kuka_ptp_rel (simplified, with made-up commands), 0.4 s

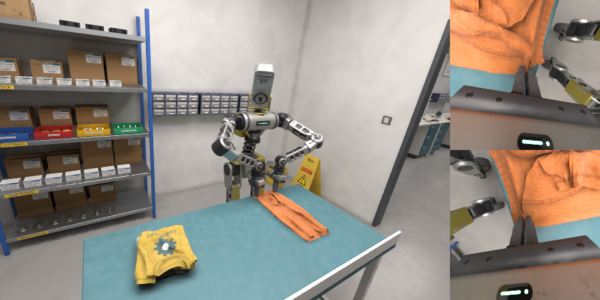R joints 75 41 -121 121 52 -57 3, 297 -130 819, 6 11 -99, 100 0 6, 4. L joints 75 19 -120 112 57 -60 15, 295 25 819, 5 -11 -99, -100 0 -5, 4. Torso joints 484. Base. Camera 1246 -959 1555, -81 48 -34, 49 87 8

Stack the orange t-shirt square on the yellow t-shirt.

R: PTP_REL {A1 4.35, A2 1.21, A3 2.06, A4 2.86, A5 4.72, A6 -2.92, A7 -1.52}
R: GRIP(0.0)
L: PTP_REL {A1 4.05, A2 1.24, A3 2.47, A4 2.83, A5 3.79, A6 -2.53, A7 -1.15}
L: GRIP(6.0)
